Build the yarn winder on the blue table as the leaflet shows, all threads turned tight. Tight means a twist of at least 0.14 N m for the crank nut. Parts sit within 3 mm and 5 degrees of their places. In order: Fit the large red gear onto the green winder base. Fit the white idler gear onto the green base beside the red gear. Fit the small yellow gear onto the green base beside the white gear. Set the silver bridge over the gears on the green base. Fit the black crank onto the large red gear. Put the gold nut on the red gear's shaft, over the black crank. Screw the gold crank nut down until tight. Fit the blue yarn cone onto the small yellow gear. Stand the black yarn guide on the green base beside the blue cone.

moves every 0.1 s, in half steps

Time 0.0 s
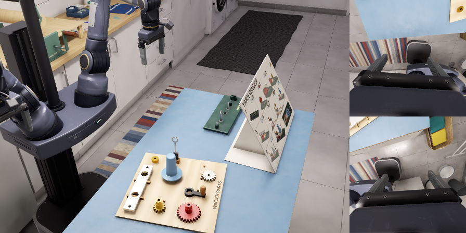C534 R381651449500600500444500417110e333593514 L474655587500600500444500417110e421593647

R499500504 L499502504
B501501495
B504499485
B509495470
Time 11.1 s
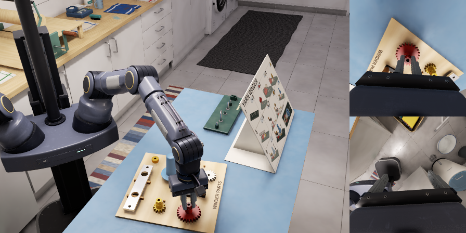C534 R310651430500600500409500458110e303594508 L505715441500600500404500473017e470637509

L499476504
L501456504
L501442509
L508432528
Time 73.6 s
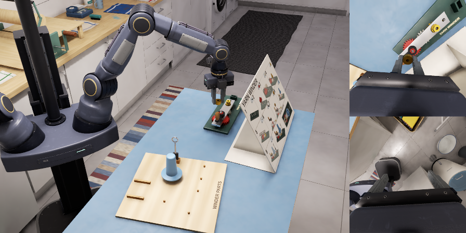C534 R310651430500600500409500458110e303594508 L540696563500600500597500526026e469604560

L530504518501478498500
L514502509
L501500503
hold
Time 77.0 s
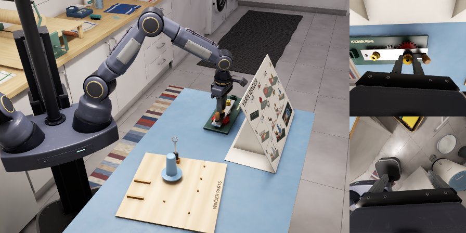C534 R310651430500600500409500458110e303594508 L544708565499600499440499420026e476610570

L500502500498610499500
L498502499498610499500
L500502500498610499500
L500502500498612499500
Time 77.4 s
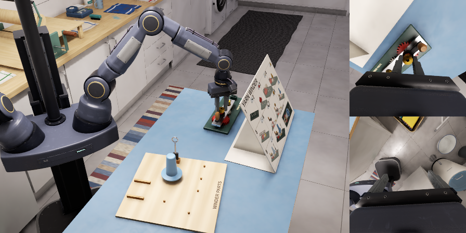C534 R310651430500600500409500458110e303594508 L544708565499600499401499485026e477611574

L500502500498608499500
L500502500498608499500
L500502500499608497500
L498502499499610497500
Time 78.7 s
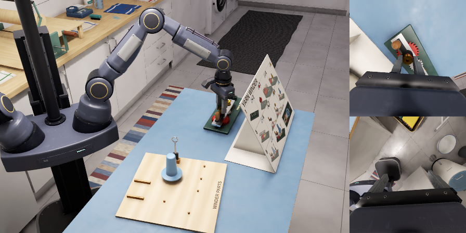C534 R310651430500600500409500458110e303594508 L544708565499600499455500589035e477612580

L499500502
hold
L499498502500474500500
L497498501500430500500
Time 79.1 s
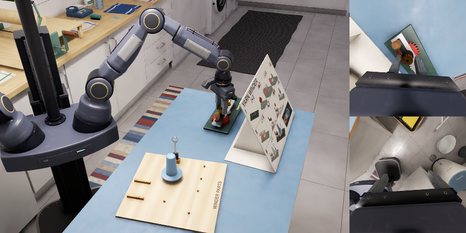C534 R310651430500600500409500458110e303594508 L544708565499600499450501586037e477612580

L497498501500396500500
L497498501500386500500
L497498501502384501500
L497498501501382503500
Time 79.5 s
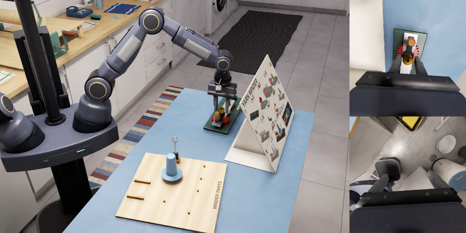C534 R310651430500600500409500458110e303594508 L544708565500600499404500527037e477611576

L497498501499382502500
L497500501500382500500
L497500501500384500500
L498498499500382500500
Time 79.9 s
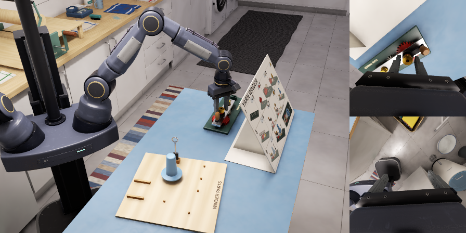C534 R310651430500600500409500458110e303594508 L544709565500600499410499457037e476610572

L499498502500382500500
L499498502499384502500
L497498501499382502500
L497498501499382502500
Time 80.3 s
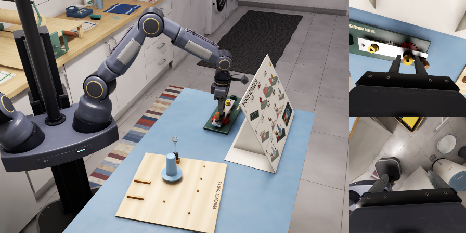C534 R310651430500600500409500458110e303594508 L544708565499600499482499402037e477610568

L497498501502384501500
L499498502502386501500
L498498499500382500500
L497498501500382500500
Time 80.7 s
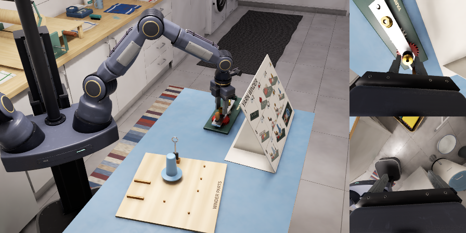C534 R310651430500600500409500458110e303594508 L544708564500600499560500420037e476610564

L497500501500384500500
L499500502500384500500e502502486
L499498502500384500500
L499498502500384500500
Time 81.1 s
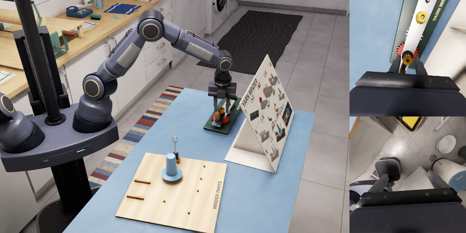C534 R310651430500600500409500458110e303594508 L544709565500600499600500491037e476610560

L497498501499384502500
L497498501499384502500
L499498502500382500500
L499498502500384500500
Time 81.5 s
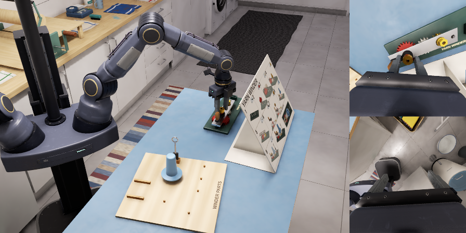C534 R310651430500600500409500458110e303594508 L544708565499600499574501567037e477611555

L497498501500408500500
L497500501500452500500
L497500501500486500500
L499498502
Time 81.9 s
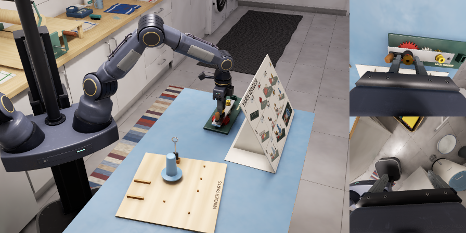C534 R310651430500600500409500458110e303594508 L544709565500600499540501592037e477612552

hold
L497498501500502500463
hold
hold
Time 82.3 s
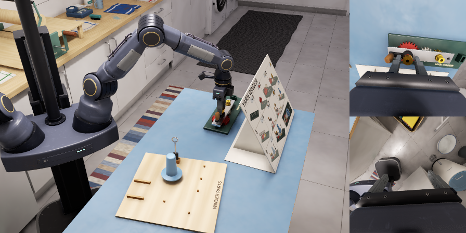C534 R310651430500600500409500458110e303594508 L544708565499600499540501591037e477612552

hold
hold
hold
L500498500500524500500
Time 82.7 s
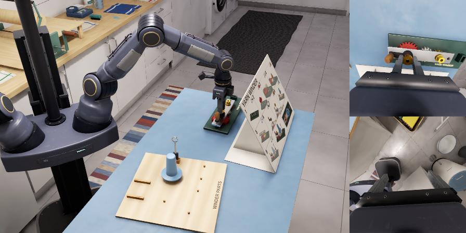C534 R310651430500600500409500458110e303594508 L544708565499600499540501591025e477612552

L500498500500568500500
L500498500501602498500
L500498500499616497500
L498498499498616499500
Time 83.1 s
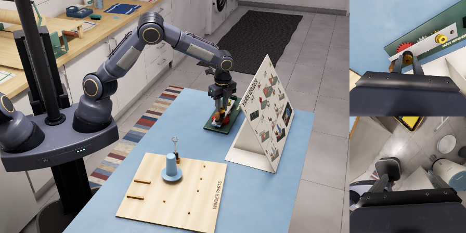C534 R310651430500600500409500458110e303594508 L544708565499600499590501543025e477611556

L498498499498618499500
L498498499498618499500
L498498499499616497500
L498498499498614499500
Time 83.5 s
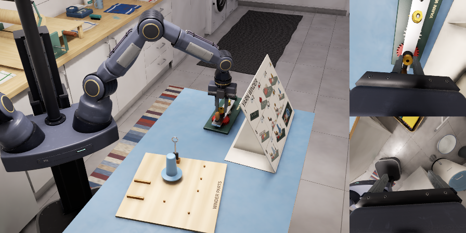C534 R310651430500600500409500458110e303594508 L544709565499600500592500461025e477610561

L498498499498616499500
L498498499498616499500
L498498499498618499500
L498498499498618499500
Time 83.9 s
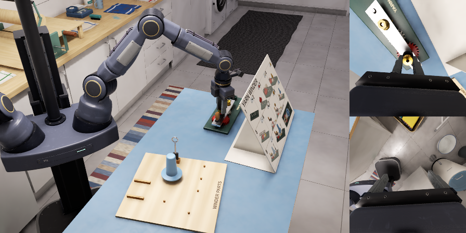C534 R310651430500600500409500458110e303594508 L544709565499600500543500410025e477610565

L497498501498614499500
L497498501498616499500
L497498501498616499500
L497498501498616499500
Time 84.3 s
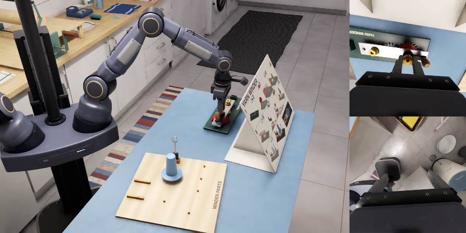C534 R310651430500600500409500458110e303594508 L544709565500600500454500411025e477610569

L497498501498616499500
L497498501498618499500
L497498501498616499500
L497498501498618499500
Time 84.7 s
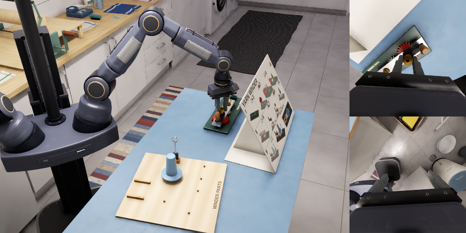C534 R310651430500600500409500458110e303594508 L544709565500600500403500475025e477610573

L497498501498618499500
L497500501500616500500
L499500502500616500500
L499500502498618499500e502508526
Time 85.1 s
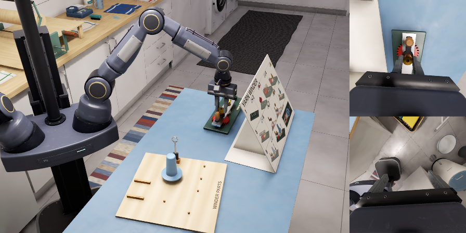C534 R310651430500600500409500458110e303594508 L544709565500600499416500554025e477611576

L499500502498618499500
L499500502500590500500
L499498502500548500500
hold
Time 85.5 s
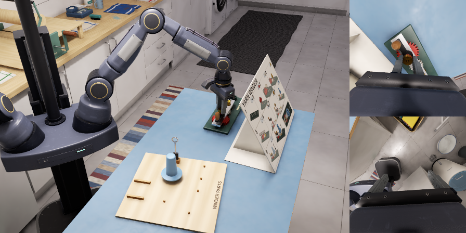C534 R310651430500600500409500458110e303594508 L544709565499600499454500589025e477612580

hold
hold
L499498502500500500512
hold
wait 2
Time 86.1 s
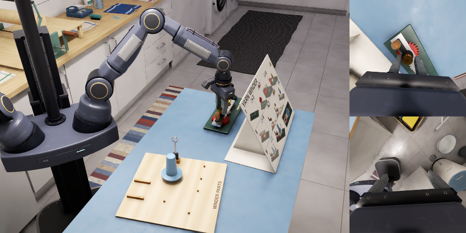C534 R310651430500600500409500458110e303594508 L544709565499600500455500589037e477612580

L498500499
hold
L497498501498474499500
L497498501500430500500
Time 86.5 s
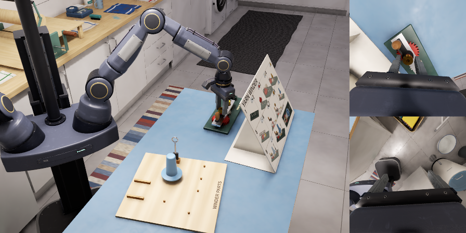C534 R310651430500600500409500458110e303594508 L544709565499600499449500586037e477612580

L497498501500396500500
L498498499500384500500
L497498501500386500500
L497498501502384501500
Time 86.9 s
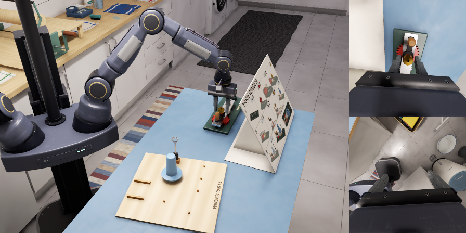C534 R310651430500600500409500458110e303594508 L544709565500600499407500536037e477611576

L497498501501384503500
L497498501500384500500
L497500501500382500500
L497498501500384500500
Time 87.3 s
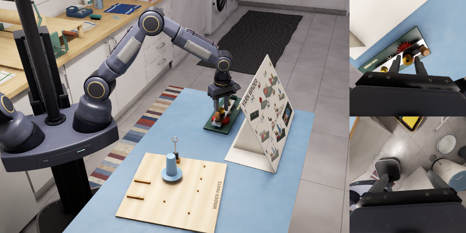C534 R310651430500600500409500458110e303594508 L544709565500600499415499447037e477610572

L499498502499384502500
L499498502499386502500
L497498501500384500500
L497498501500382500500
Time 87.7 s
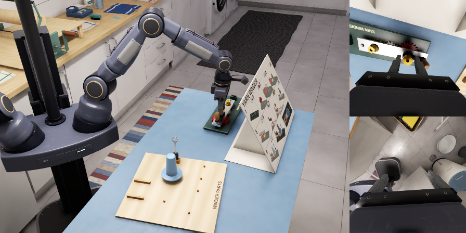C534 R310651430500600500409500458110e303594508 L544709565500600499483499402037e477610568

L497498501500386500500
L499500502499382502500
L498498499499384502500
L497498501500384500500e500500485
